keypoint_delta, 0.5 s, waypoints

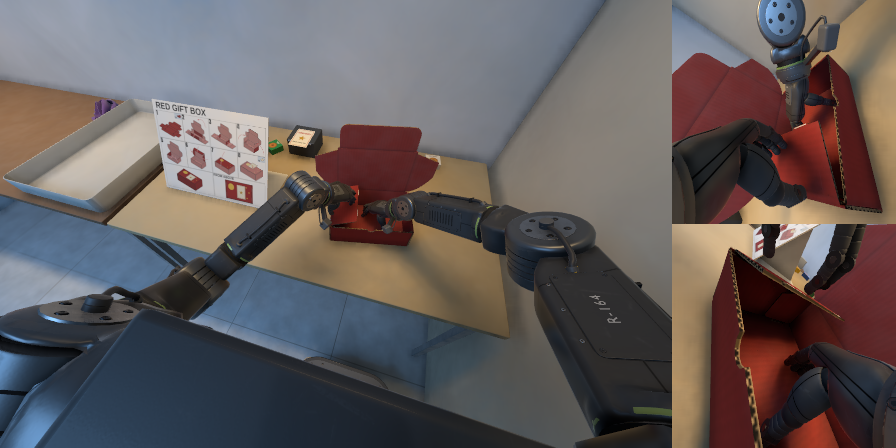R 128 629 457, 0 100 2, -63 -1 78, 81, tips 13 -11 103, 18 89 104, 3 89 105, -10 90 102, -24 88 86. L 14 533 447, -3 96 27, -84 12 -53, 52, tips 13 -10 105, 17 -74 105, 3 -74 105, -10 -76 102, -22 -75 92. Base. Head 16 54. Camera 1423, 0 81 59, 100 0 0

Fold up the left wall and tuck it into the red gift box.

R499515500503494492513506479t500499500i500499500m502477502r500499500l501499501 L494527493491488556537489506t500506500i501492499m500498500r500501500l499497499 B500500500
